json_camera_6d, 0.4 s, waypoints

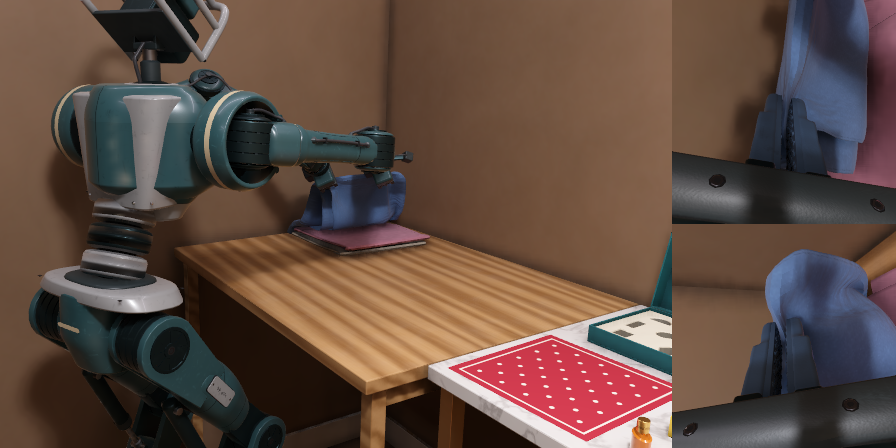R 140 -137 1882, 23 22 95, 30 91 -28, 6. L -13 -119 1786, 27 25 93, 34 88 -34, 6. Base. Camera 1227, 2 -97 -23
{"right": {"position": [0.140, -0.137, 1.882], "rotation": [0.926, -0.348, -0.145, 0.298, 0.912, -0.283], "gripper": 0.006}, "left": {"position": [-0.013, -0.119, 1.786], "rotation": [0.901, -0.406, -0.154, 0.337, 0.878, -0.340], "gripper": 0.006}, "base": [0.000, 0.000, 0.000]}

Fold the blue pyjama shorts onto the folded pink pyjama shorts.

{"right": {"position": [0.152, -0.121, 1.867], "rotation": [0.919, -0.373, -0.131, 0.316, 0.892, -0.323], "gripper": 0.005}, "left": {"position": [-0.002, -0.101, 1.770], "rotation": [0.891, -0.429, -0.146, 0.354, 0.860, -0.367], "gripper": 0.005}, "base": [0.000, 0.000, 0.000]}
